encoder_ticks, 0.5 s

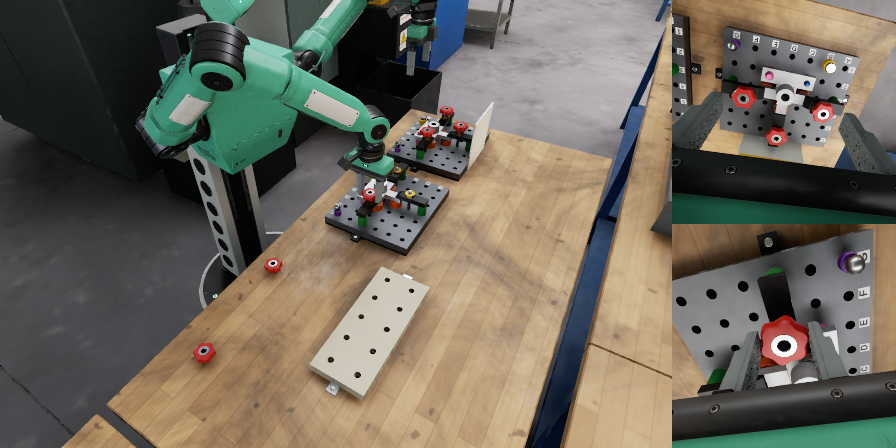R joints 132 0 -133 98 -43 53 149, 527 35 106, 0 0 -100, -100 -9 0, 44. L joints 12 114 10 117 122 -98 39, 386 453 285, 0 -1 -100, -18 98 -1, 110. Torso joints 567. Base. Camera 1071 -683 824, -50 54 -67, 75 66 -4
3548,2052,534,3162,1561,2655,3740,44,2183,3350,2160,3379,3436,939,2493,110,567,0,0,2048

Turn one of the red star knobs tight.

3450,2125,658,3161,1401,2760,3118,55,2184,3350,2160,3380,3436,938,2493,110,567,0,0,2048
